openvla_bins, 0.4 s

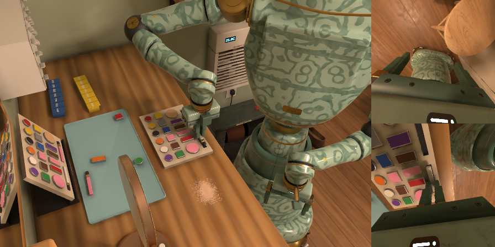R 46 32 1132, -1 71 71, 91 -28 29, 9. L 324 267 1109, -1 71 70, -93 -26 25, 110. Base. Camera 1651, 1 -71 -70

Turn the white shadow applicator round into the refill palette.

128 133 133 128 128 128 15 128 128 128 128 128 128 255 128 128 128
